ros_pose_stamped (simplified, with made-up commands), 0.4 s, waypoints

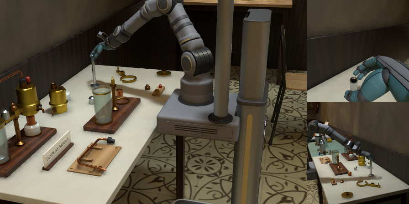R 614 -223 150, 59 32 -74, 47 -88 0, 36, tips 13 17 104, 20 65 106, 5 64 105. Base. Camera -230 1491 733, 28 -87 -40, -96 -29 -3
pose: {position: {x: 0.6138, y: -0.2228, z: 0.1503}, orientation: {x: -0.905, y: -0.228, z: -0.347, w: 0.089}}
gripper: {position: 0.0356}
thumb: {thumb_x: 0.0131, thumb_y: 0.0166, thumb_z: 0.1043}
index: {index_x: 0.0196, index_y: 0.0654, index_z: 0.1056}
middle: {middle_x: 0.0054, middle_y: 0.0643, middle_z: 0.1049}
base: {forward: 0.0000, left: 0.0000, turn_left: 0.000}

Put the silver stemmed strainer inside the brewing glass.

pose: {position: {x: 0.6139, y: -0.2228, z: 0.1504}, orientation: {x: -0.905, y: -0.228, z: -0.347, w: 0.089}}
gripper: {position: 0.0248}
thumb: {thumb_x: 0.0128, thumb_y: 0.0212, thumb_z: 0.1045}
index: {index_x: 0.0196, index_y: 0.0568, index_z: 0.1057}
middle: {middle_x: 0.0053, middle_y: 0.0574, middle_z: 0.1051}
base: {forward: -0.0001, left: -0.0001, turn_left: 0.000}
